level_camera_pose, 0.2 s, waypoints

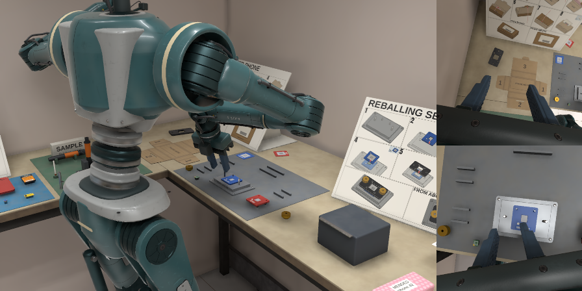R -6 576 1349, 22 93 30, 80 1 -60, 36. L -251 301 1713, 43 86 26, 51 0 -86, 60. Base. Camera 638, -1 35 93, 100 2 0
R499644587522593530580501440036 L437575678543586526551500414060 B500500500

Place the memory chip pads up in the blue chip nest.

R496644589517592535588501453025
